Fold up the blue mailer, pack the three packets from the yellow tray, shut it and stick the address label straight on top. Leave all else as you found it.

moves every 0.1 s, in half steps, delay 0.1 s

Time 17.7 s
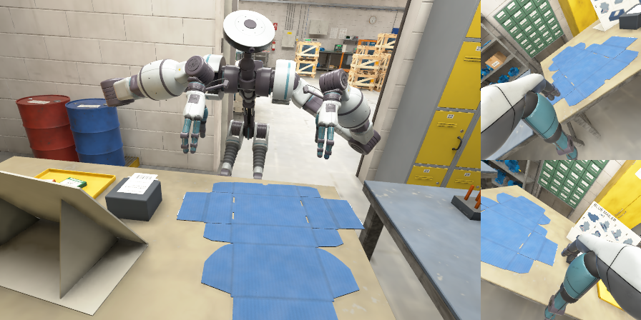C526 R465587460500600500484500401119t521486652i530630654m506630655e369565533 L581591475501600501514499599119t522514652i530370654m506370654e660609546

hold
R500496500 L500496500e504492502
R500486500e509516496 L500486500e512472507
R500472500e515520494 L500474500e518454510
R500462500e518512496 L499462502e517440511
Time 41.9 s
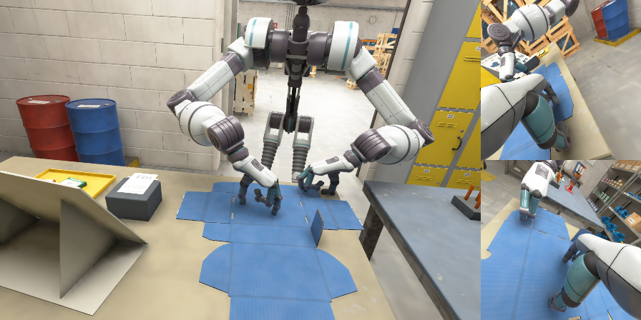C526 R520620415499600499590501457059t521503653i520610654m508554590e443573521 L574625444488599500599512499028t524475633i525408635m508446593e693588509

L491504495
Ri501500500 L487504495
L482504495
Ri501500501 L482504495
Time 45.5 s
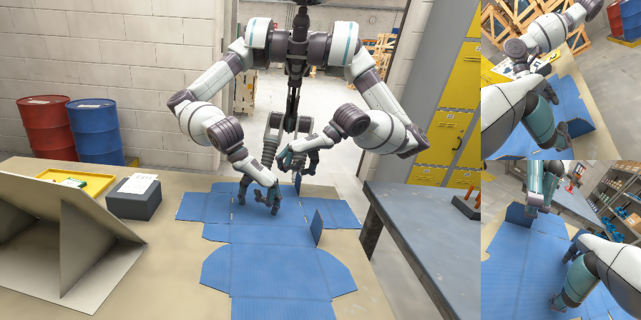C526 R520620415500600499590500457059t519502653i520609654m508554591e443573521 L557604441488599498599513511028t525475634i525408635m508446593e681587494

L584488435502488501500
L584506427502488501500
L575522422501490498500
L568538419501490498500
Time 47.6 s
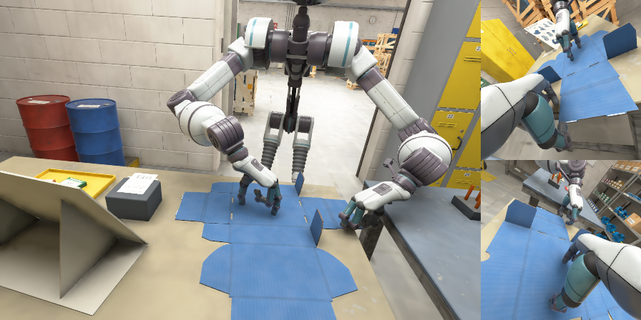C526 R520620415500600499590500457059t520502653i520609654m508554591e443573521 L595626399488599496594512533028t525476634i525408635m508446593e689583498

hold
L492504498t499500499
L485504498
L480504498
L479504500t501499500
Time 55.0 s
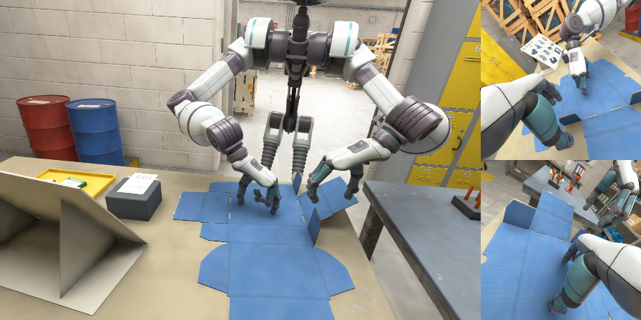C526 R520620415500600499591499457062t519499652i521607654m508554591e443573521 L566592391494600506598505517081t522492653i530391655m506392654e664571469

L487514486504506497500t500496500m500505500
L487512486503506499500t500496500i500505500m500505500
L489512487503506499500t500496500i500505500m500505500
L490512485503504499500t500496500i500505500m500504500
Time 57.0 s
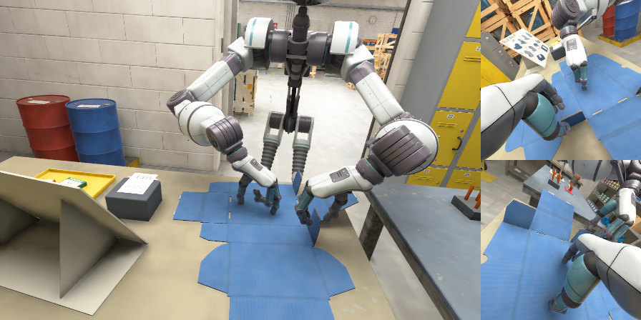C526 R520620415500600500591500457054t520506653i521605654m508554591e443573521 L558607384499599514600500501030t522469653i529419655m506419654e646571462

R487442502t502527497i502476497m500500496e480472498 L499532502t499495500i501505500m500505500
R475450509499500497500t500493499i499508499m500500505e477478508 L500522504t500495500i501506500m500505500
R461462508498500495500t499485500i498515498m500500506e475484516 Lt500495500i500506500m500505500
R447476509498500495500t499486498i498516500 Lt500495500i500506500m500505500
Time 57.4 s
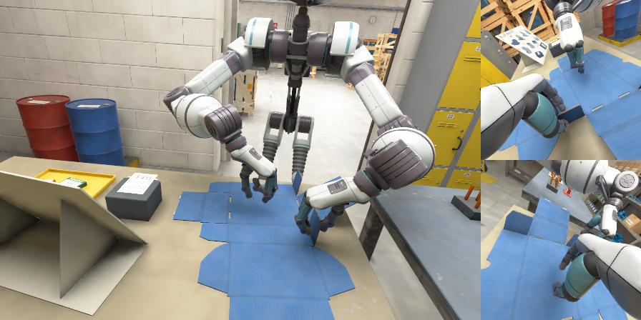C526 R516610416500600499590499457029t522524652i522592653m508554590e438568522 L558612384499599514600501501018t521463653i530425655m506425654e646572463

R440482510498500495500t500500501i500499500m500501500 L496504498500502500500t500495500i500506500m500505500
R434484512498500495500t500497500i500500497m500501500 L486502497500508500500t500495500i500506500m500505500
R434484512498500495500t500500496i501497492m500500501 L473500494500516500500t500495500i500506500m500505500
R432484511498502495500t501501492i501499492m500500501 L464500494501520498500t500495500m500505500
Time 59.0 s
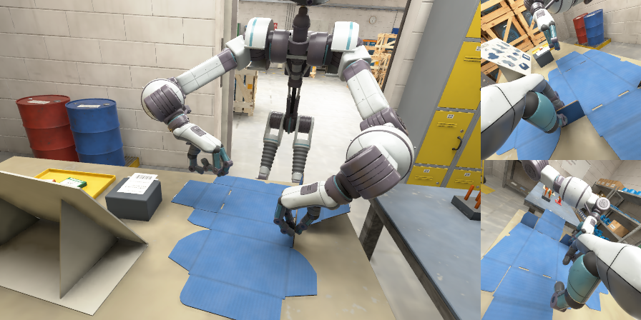C526 R481599421511599495589488456028t524525633i525591635m508554593e423563539 L543612381503599514596501473000t522453653i530436654m506436653e624564455

R500500500
hold
L501498503
L500496504
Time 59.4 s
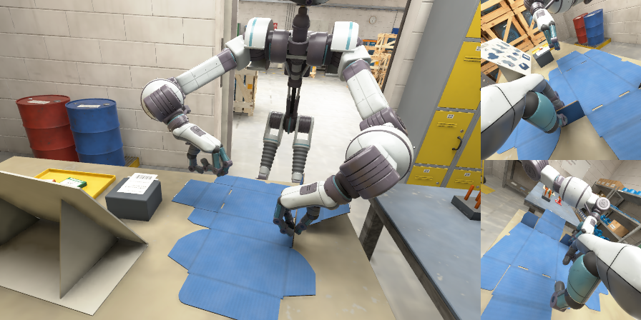C526 R481599421511599495589488456028t524525633i525591635m508554593e423563539 L543612381503599514596500473000t522453653i530436654m506436653e624564455

R500500500
hold
hold
L500500500500502500500
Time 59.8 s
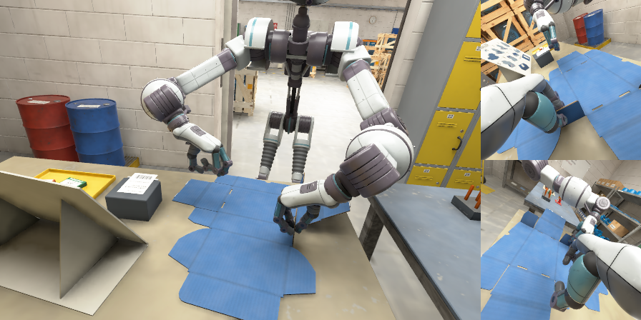C526 R481599421511599495589488456028t524525633i525591635m508554593e423563539 L543612381503599514596500473000t522453653i530436654m506436653e625565455

R492512486500496500500 Lt502483494i499512495m500504498
R474534456500484500500 Lt500498500i500501500m500501500
R459552429500476500500 L500488500t500501500i500499500m500499500
R455560420499474502500 L500462496
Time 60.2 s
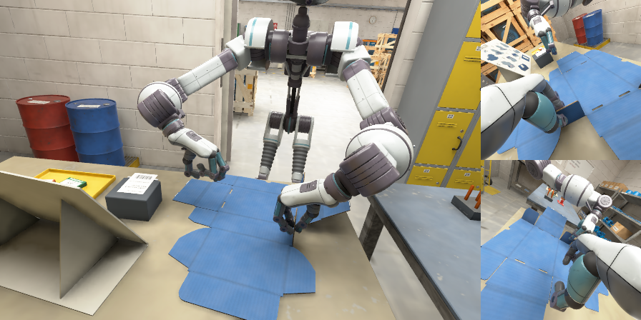C526 R476605414512599496593487465028t524525633i525591635m508554593e429564530 L543611382504599513596500472000t522455654i530435655m506435653e624564455

R465548435499478502500 L500440496t500498499i500501499m500501499
R482524467 L498436504500498500500t500499500i500501500m500501500
L498448512498496499500t500502500i500498500m500497500e517486494
L496462520498494499500t500506499i500491499m500492500
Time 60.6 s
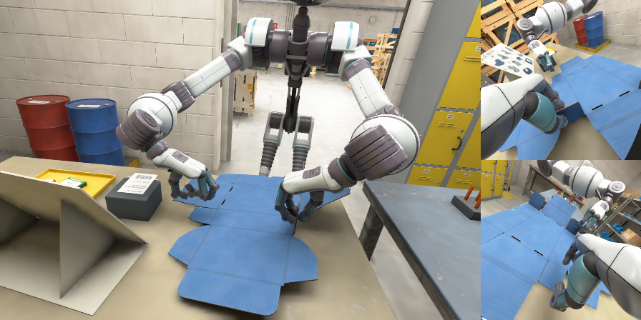C526 R472611405513599497596487475028t524525633i525591635m508554593e437563519 L543599382504599513596500474002t522456653i530434655m506434653e627561453

L494476524498492499500t500502499i500494499m500496500
L493492528499490502500t500503500i500493500m500495501
L492498530499490502500t500502501m500496501
L493496533497490501500t500506501i499494501m500493501
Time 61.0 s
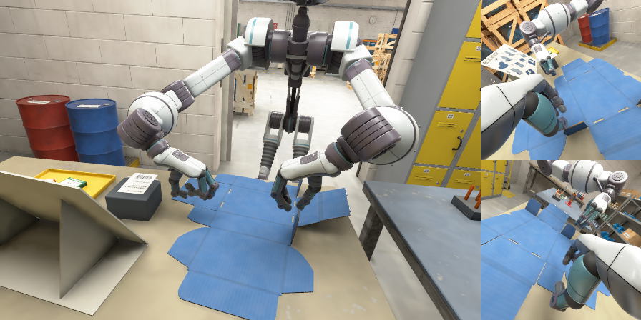C526 R472611405512599497596488474028t524525633i525591635m508554593e436563520 L541596387503599511598500480014t521460653i530426654m506427654e632564455

L492496535497490501500t500503500i499496500m500495500
L492496535497490501500t500506500i500494500m500494500
L493498533497490501500t500502500i500498500m500498500
R500502500 L492498532497490501500t500504500i500496500m500496500
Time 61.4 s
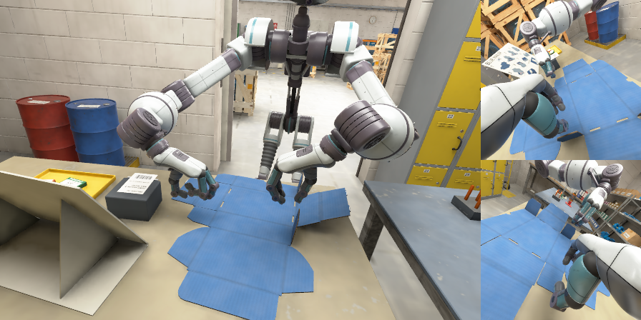C526 R472611405512599496596488474028t524525633i525591635m508554593e436563520 L539595394502600509599499487026t521466653i530420655m506420654e638568459

L492500532497488501500
L492504532497488501500t500506500i500495500m500494500
L492508530497490501500t500502500i500498500m500498500
L493514528497490501500t500505500i500496500m500496500
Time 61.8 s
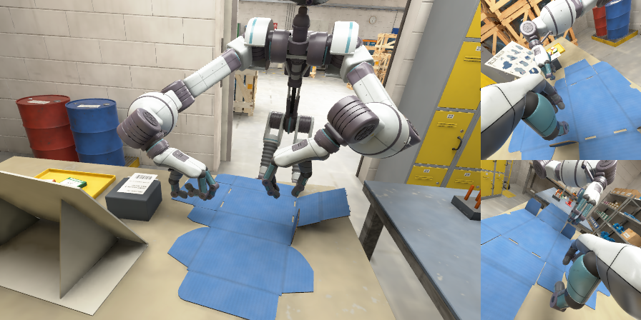C526 R472611405512599496596488474028t524525633i525591635m508554593e436563520 L537596401501600507600499495035t521470653i530416655m506415654e642573462

L493518528497490501500t500502500
L493520528497490501500t500506500i500494500m500495500
L493520528497490501500t500502500i500498500m500498500
L493518528497490501500t500505500i500496500m500495500
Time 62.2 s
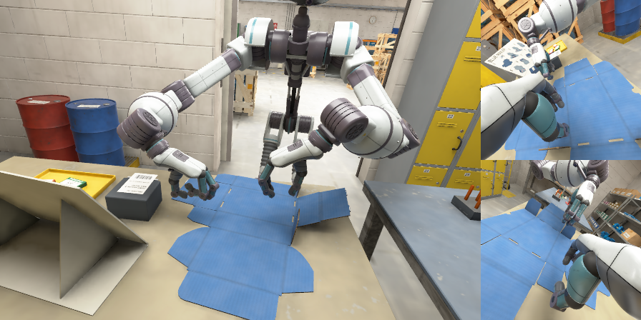C526 R472611405512599496596488474028t524525633i525591635m508554593e436563520 L536599406501600504600499503043t521474653i530411655m506411654e645577466

L493520528497490501500t500502500i500498500m500498500
L492518527497490501500t500506500i500495500m500495500
L492520527497490501500t501502500i500498500m500498500
L493518528497490501500t501505500i500495500m500495500
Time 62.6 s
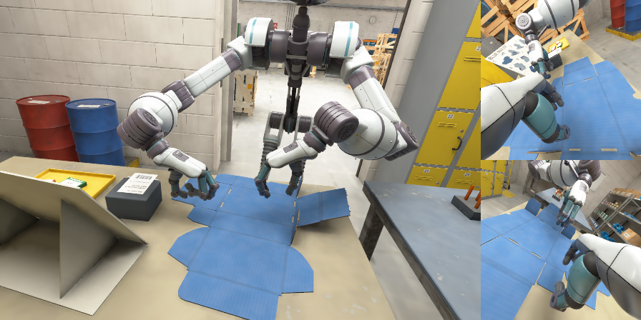C526 R472611405512599496596488474028t524525633i525591635m508554593e436563520 L534603412500600502599499510052t521479653i530407655m506407654e648581470

L493520528497490501500t500502500i500498500m500498500
L494518527497490501500t500505500i500495500m500495500
L495516522497492501500t500507500i500493500m500493500
Lt500510500i500490500m500490500
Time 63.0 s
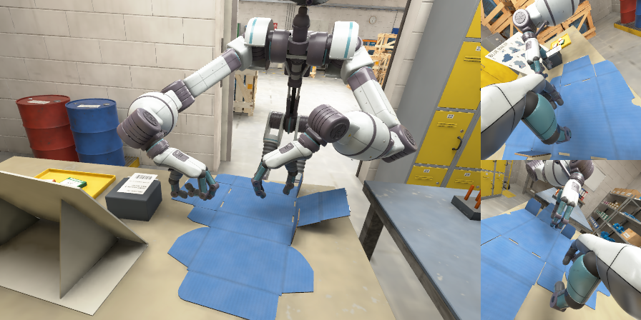C526 R472611405512599496596488474028t524525633i525591635m508554593e436563520 L533607417500600500599500517062t521484653i530401655m506401654e650585473

L499502502500498500500t500511500i500489500m500490500
Lt500509500i500491500m500491500
Lt500505500i500495500
hold
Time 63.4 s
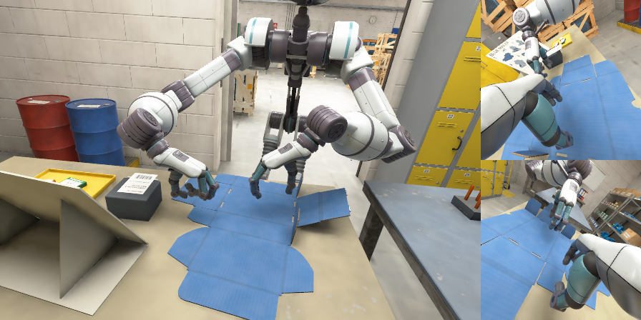C526 R472611405512599496596488474028t524525633i525591635m508554593e436563520 L533607417500600500598500518085t521495653i530390655m506390654e650585474

R501524503 L501522503
R501564507e506518506 L499556506e507516516
R501582510 L496572507
R503566504 L496558503
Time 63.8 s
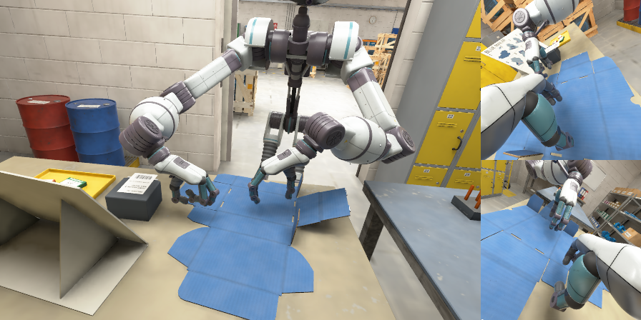C526 R472621407512599497596488474028t524525633i525591635m508554593e438566521 L532616418500600500598500518086t521495653i530390655m506389654e651588476

R504534500500500500500 L499542502
R504516502 L502536501
L502526501t500499500
R498506499t500499501
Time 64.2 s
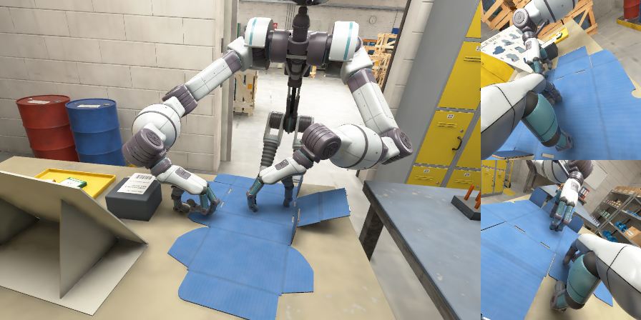C526 R472625407512599497596488475027t524525633i525591635m508554593e439567521 L532621419500600500598500518086t521496653i530389655m506389654e651589477

hold
hold
R499506497 L503526499t501498500m500500501
R507506495
R514506492
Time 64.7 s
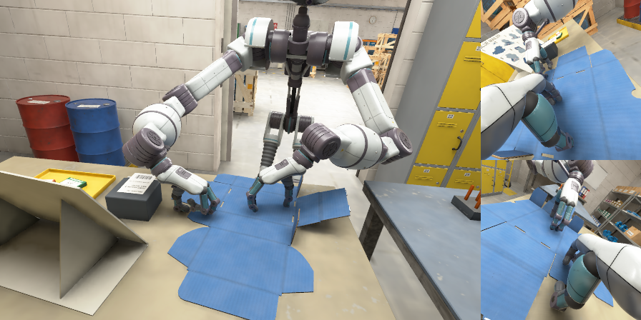C526 R472625407511599497596488474028t524525633i525591635m508554593e439567521 L532621419500600500598500518087t521496653i530389655m506389654e651589477

R519506490 Lm500501501
R519504490t499499501
R516506493t499500501 Lt502497501
R513506493500498496500 Lm500500502
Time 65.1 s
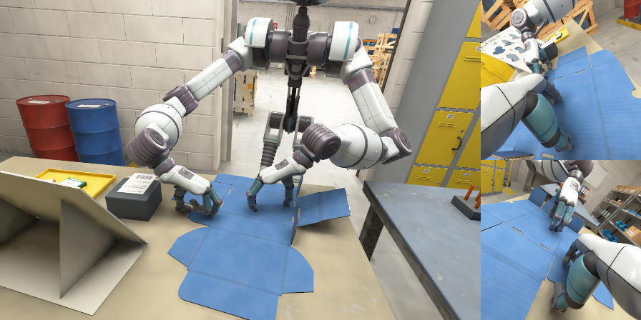C526 R475625406511599497596489474031t525522634i525591635m508554593e440568520 L532621419500600500598500518087t521496653i530390655m506389654e651589477

R507500495495498484500
R505492496491500470500t499503499 Lt502496501
R499488497489500462500 Lt501495501
R499484497490500460500t500504498 L500528500t501495501
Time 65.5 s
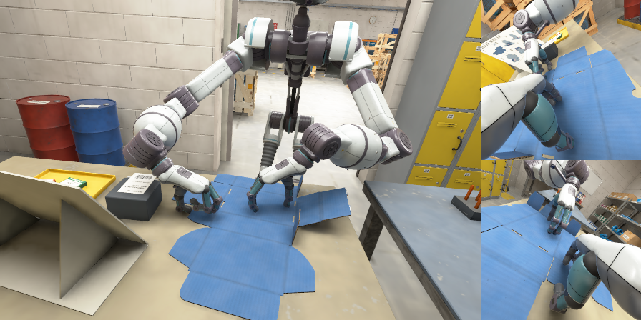C526 R475623406523597493594476475031t524522635i525591635m508554593e441571522 L532621418500600499598500518087t522497653i530390655m506390655e651589477

R502476496490500465500t500505498 Lt501494501m500498501
R510466494491500470500t500505497 Lt501493500
R524460490e501500498 Lt500496500i500502500m500499500
R535456487500498496500e496490495 Lt500494500i500504500m500501500
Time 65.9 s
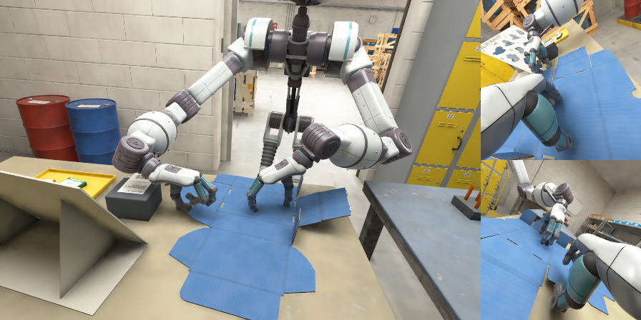C526 R476617406544589487586454477028t523525633i525591635m508554593e442573523 L532621418500600499598500518087t522497653i530390655m506391654e651589477

R553458483502498508500t501503499e496486491 Lt500491501i500505500
R565474481506500517500t501501500e500484484 Lt500492500i500503500
R573488476509500525500 Lt500493500i500502500m500499500
R568500476507500529500t500499501 Lt500495500i500501500
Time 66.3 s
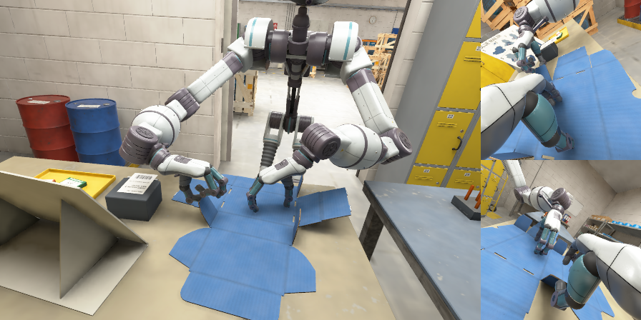C526 R486610403537592490589462476026t524527632i525591635m508554593e442570519 L532621418500600500598500518087t521498653i530390654m505391654e651589477

R567520478509500530500t500499501
R563534480509500530500 Lt500496501
R555544483508500527500t500499501 Li500501501m500499501
R544546483505500519500 Lt500497501
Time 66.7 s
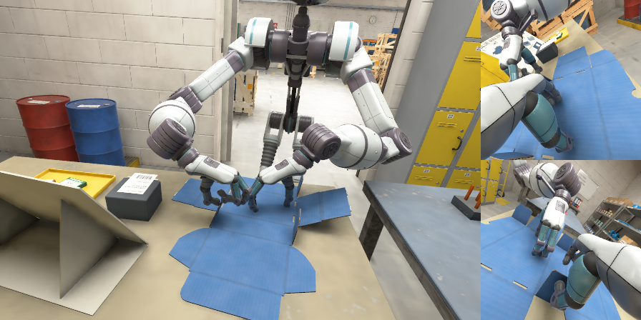C526 R499614400516599496595484475027t524526633i525591635m508554593e447567512 L532621418500600500598500518087t521498653i530390654m505391654e651589477

R530546487t500499501
R521542491498500499500
R510528494497500496500t499499500 Lt500494501i500502500m501500501
R502508496 Lt500492501i500503500
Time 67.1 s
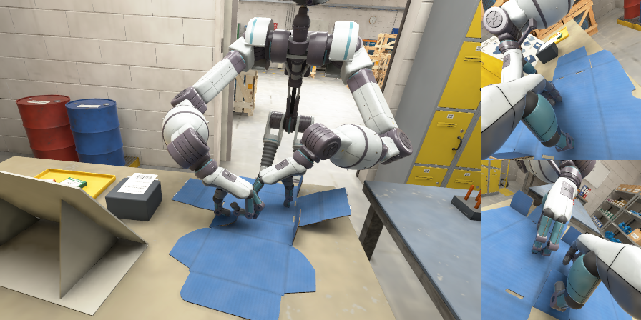C526 R505622398511599497596489475028t524525634i525591635m508554593e451570511 L532621418500600500598500518087t521497653i530390655m505391654e651589477

R487474499e482486504 L502528501500500500500
R473452503e470476509 Lt500490500i500504500m500501500
R459440507e465472510
R452444512 Lt500490500
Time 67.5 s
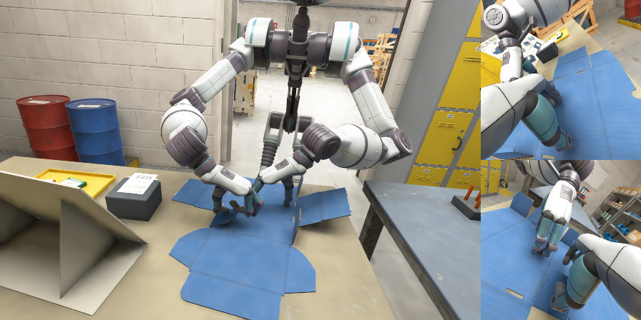C526 R502616399511599496596488475028t524524633i525591635m508554593e446566512 L532621418500600500598500518086t521497653i530390655m506391654e651589477

R444446519 Lt500491500
R440448526t501500500 Lt500493500i500503500m500500501
R434460546 Lt500494500i500502500
R429476566 Lt500495501i500501500
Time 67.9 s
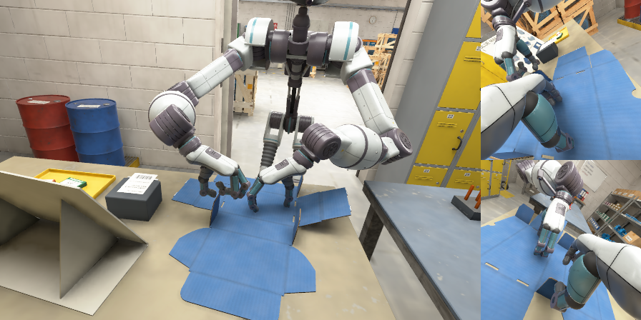C526 R490604404511599496596488475028t524524633i525591635m508554593e437562518 L532621418500600500598500518087t521497653i530390655m505391654e651589478

R434496582e437498582 Lt500496501
R444510588 Lm500499500
R472528592 Li501500500
R500542596 Lt500497500
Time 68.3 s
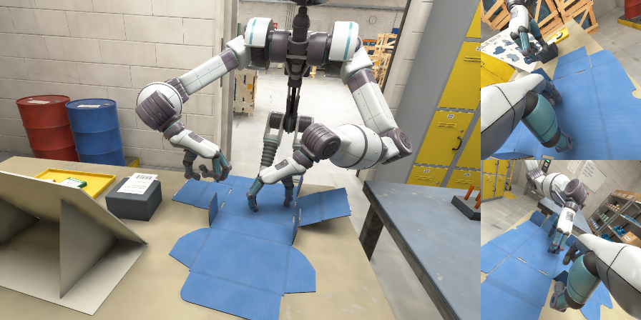C526 R478603421511599496596488474028t524524633i525591635m508554593e425563536 L532621419500600500598500518087t521498653i529391654m505391654e651589477

R519548597
R526550599e468514592
R527552600e470508588
R526552599e475506587 Lm500499501
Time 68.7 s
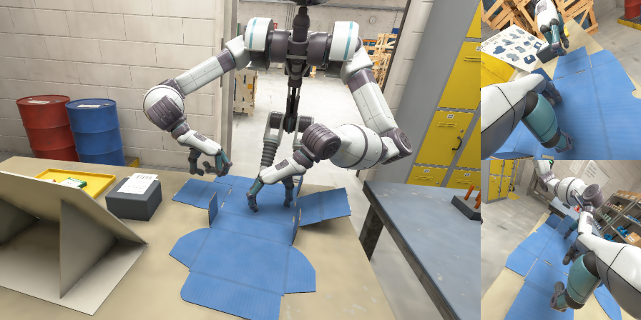C526 R481612442511599496596489475028t524524633i525591635m508554593e418566555 L532621418500600500598500518087t521497653i530390654m505391654e651589477

R524550589e482506579
R521548573e488504564
R517548544e495508538
R509542516
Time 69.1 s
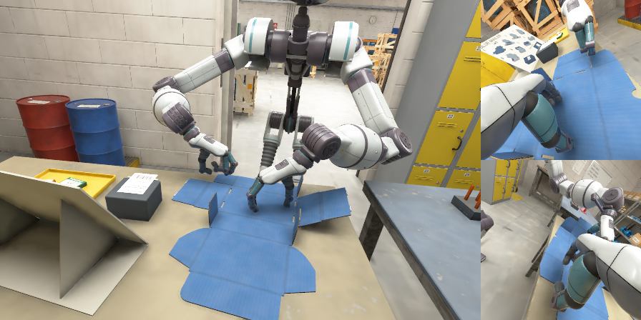C526 R486621460511599496596489475028t524524633i525591635m508554593e414567569 L532621418500600500598500518087t521498653i530390654m506391654e651589478

R504526500
hold
hold
R506506494
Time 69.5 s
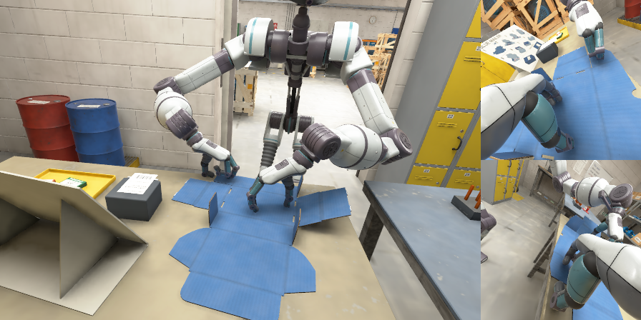C526 R487625461511599496596488475028t524525633i525591635m508554593e415568569 L532621418500600500598500518087t521498653i530390654m506391654e651589477

R511506492
R516506493t500500501
R516504493
R516504493t499500501
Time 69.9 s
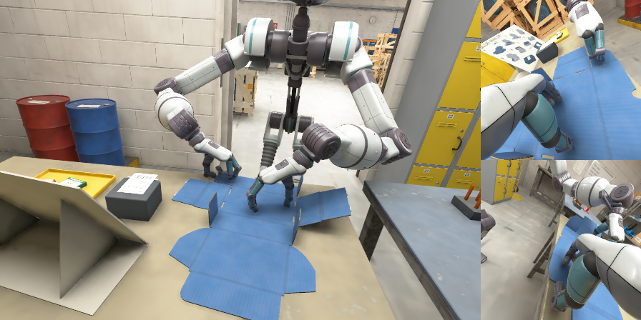C526 R489625460511599496596489475029t525524634i525591635m508554593e416569567 L532621418500600500598500518087t521498653i530390654m506391654e651589477

R518506492
Rt499502499
R513508493500500496500t498504498
R507500495496498482500
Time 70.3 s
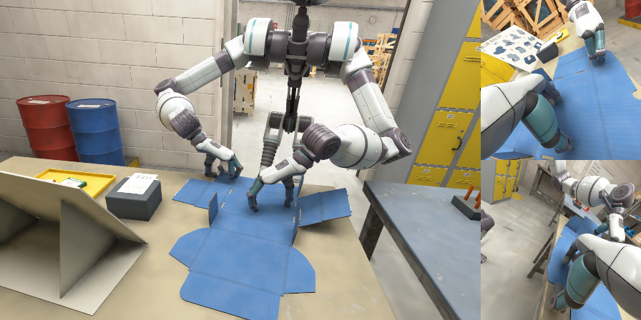C526 R490625460511599497596489474031t526522635i525591635m508554593e416569567 L532621418500600499598500518087t520499652i530391654m505392654e651589478

R504494497492496468500t497505497
R497488496491498463500
R498484495489500462500t497506497 L499526502
R501476494490500465500t497505497
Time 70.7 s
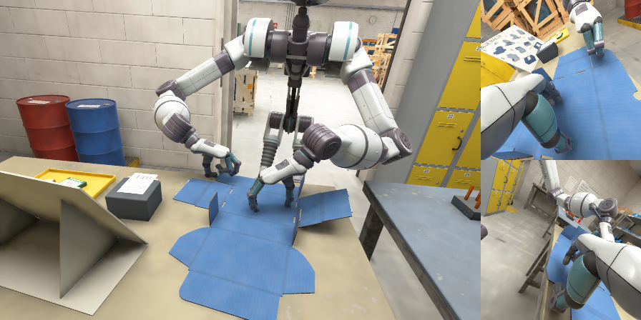C526 R490621460533594491591466477029t525524633i525592635m508554593e417573573 L532621418500600499598500518087t519499652i530392654m505392654e651589478

R506468494491500470500t497504498
R517460489496500482500e503504499
R533456486500498496500e498492483
R552460481504498509500e496486466
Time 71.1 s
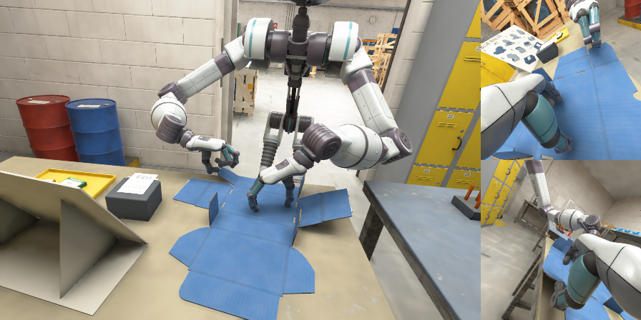C526 R493613459545589488586454478026t524527631i525592635m508554593e417574574 L532621418500600499598500518087t519499652i530392654m505392654e651589478

R564472478505500519500t498500501e499484452
R568488476507500524500
R567500478508500527500t500499501
R566520479509500530500t501499501
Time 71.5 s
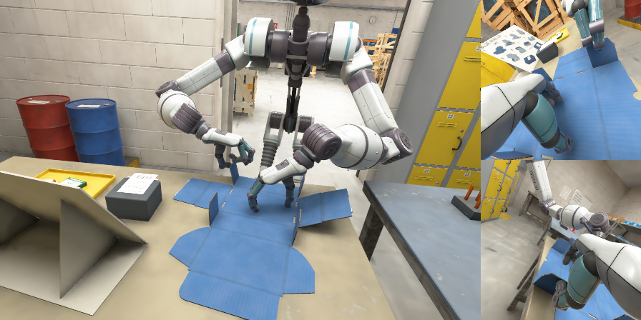C526 R506610456530595493592470476026t522527632i525592635m508554593e419572562 L532621418500600499598500518087t519499652i530391654m506392654e651589478

R563532480508500532500t501498501
R554544482506500526500t501498501
R544546486505500519500t501498501
R533546491502500508500
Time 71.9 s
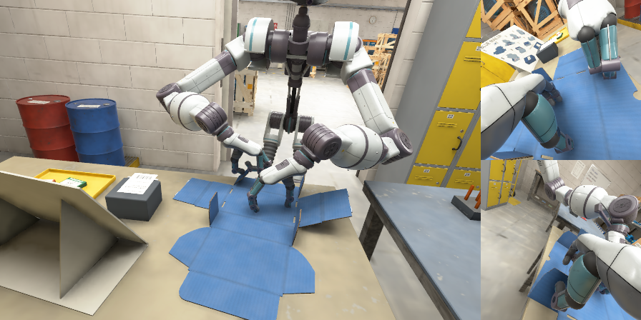C526 R517618453511599497596489475028t523525633i525592635m508554593e424573550 L532621418500600500598500518087t519499652i530391654m506392654e651589478

R521538491498500499500t501499500
R509526496t501500500
R501508498t501500500
R488476500
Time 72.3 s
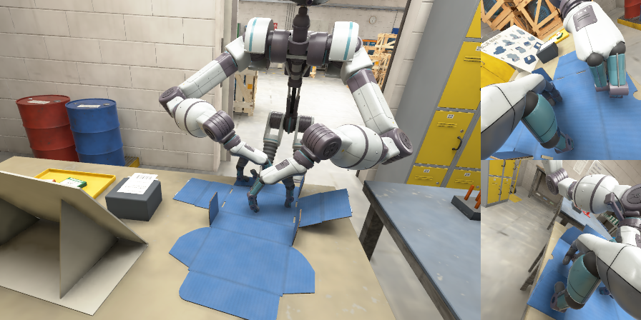C526 R520622452511599497596488476028t524524633i525592635m508554593e426576549 L532621418500600499598500518087t519499652i530391654m506392654e651589478

R473450503e476470507
R459440507e470462513
R451446510e469464519
R444448506
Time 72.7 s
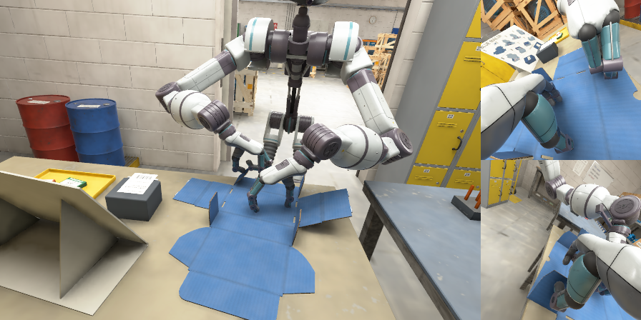C526 R513611454511599496596488476029t524524633i525592635m508554593e421569552 L532621418500600500598500518087t519499652i530391654m506392654e651589478

R436448501
R420458488
R407474474
R397494464
